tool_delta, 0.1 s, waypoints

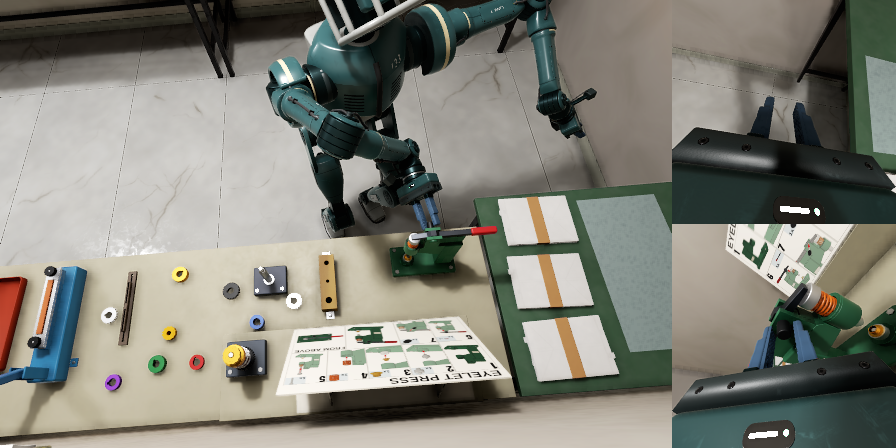R 203 941 402, 26 17 -95, -64 77 -4, 27. L 746 1075 781, 73 68 3, 4 0 -100, 28. Base. Camera 1159, -4 92 39, 100 5 0

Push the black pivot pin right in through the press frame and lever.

R500501491500501500500 L499500500 B500500500
